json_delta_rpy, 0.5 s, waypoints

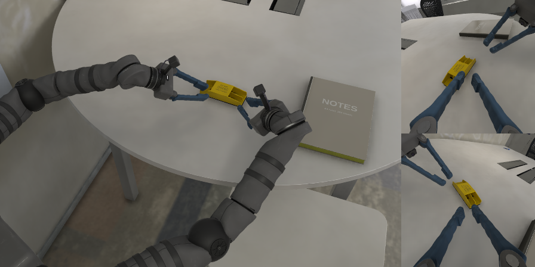R 794 -172 66, 38 76 -52, 91 -21 36, 19. L 756 -30 66, 70 -50 -52, -70 -64 -33, 18. Camera 74 -605 944, 48 41 -77, 65 -76 0

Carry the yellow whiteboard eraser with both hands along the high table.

{"right": {"position": {"x": 29.0, "y": 53.6, "z": -14.0}, "rotation": {"roll": 0.0, "pitch": -1.2, "yaw": -0.7}}, "left": {"position": {"x": 34.4, "y": 30.6, "z": -14.4}, "rotation": {"roll": 0.0, "pitch": -0.1, "yaw": 0.0}}}
